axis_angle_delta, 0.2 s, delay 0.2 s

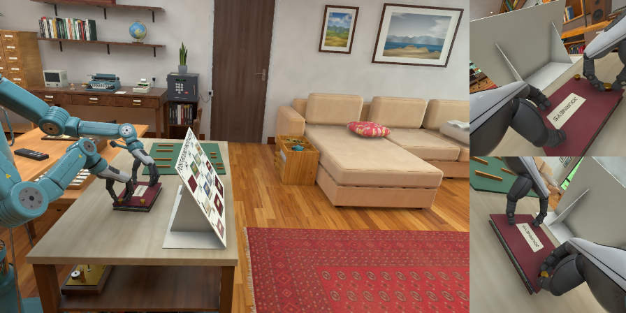R 446 -103 841, -1 1 -100, 97 -23 -1, 10, tips 15 33 124, 23 56 125, 8 60 126. L 551 -7 842, -21 -27 -94, -66 74 -7, 56, tips 19 -13 124, 21 -83 125, 5 -83 125. Base. Camera 293 -1109 1388, 49 79 -36, 86 -51 6

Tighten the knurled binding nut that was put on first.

right position: -0.1 -0.1 0.0; rotation: -0.03 -0.01 -1.00 16.5; gripper: 0.0; thumb: 0.3 2.5 -1.0; index: -0.2 -1.1 -0.5; middle: -0.3 -1.7 -0.8
left position: -0.1 0.2 -0.6; rotation: 0.90 0.44 -0.07 0.4; gripper: 5.9; thumb: -0.3 0.3 0.0; index: 0.0 0.0 0.0; middle: -0.1 0.0 0.0
base: 0.0 0.0 0.0
